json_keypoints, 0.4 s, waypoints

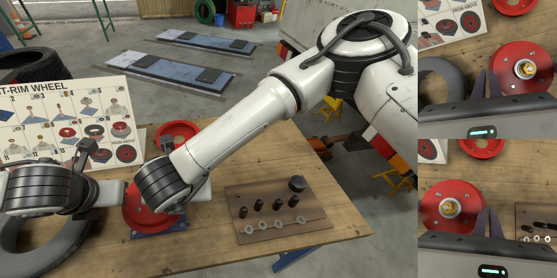R 392 5 899, 39 -9 -91, -13 -99 4, 9. L 412 184 898, 40 -3 -92, -10 -100 -1, 10. Base. Camera 149 -13 1362, 68 -11 -72, -16 -99 0
{"right": {"points": [344.4, 15.0, 1008.9, 393.5, 19.2, 898.6, 389.8, -10.0, 899.7]}, "left": {"points": [364.2, 186.9, 1007.5, 410.8, 169.0, 897.4, 413.7, 198.5, 897.8]}, "base": [0.0, 0.0, 0.000]}

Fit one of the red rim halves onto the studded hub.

{"right": {"points": [344.0, 20.2, 997.4, 394.0, 29.2, 887.5, 390.3, -2.7, 887.9]}, "left": {"points": [361.7, 181.3, 995.7, 407.6, 158.5, 886.1, 411.3, 190.5, 885.7]}}
